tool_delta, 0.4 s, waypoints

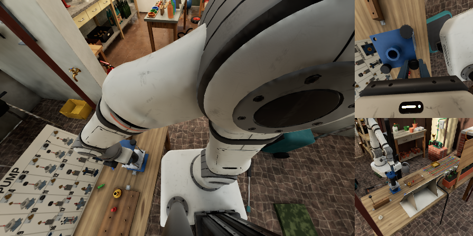R -216 517 109, 0 100 0, 97 0 -26, 25. Base. Camera 788, 0 85 52, 100 0 0

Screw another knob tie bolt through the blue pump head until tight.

R499498499500500603475 B500500501
